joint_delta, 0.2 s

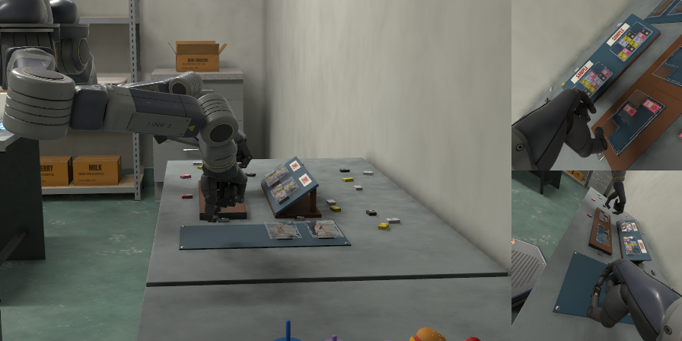R joints 71 80 -101 96 113 -62 -59, 415 -229 45, -8 3 -100, 26 97 1, 11, tips 18 29 107, 18 64 108, 6 44 64, -10 42 57, -22 41 52. L joints 75 60 -90 110 51 -64 21, 473 244 47, 0 -3 -100, -97 25 0, 17, tips 17 -25 107, 17 -69 108, 6 -44 74, -10 -40 66, -21 -39 60. Torso joints 504. Base. Camera 374 -1601 407, 9 98 -19, 100 -9 0

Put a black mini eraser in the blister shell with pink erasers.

R482531463577425627722489t500503498i500495498m500500500r500500500l501499501 L514525512450586531389499t500500500i500500500m500500500r500500500l500500500 B500500500
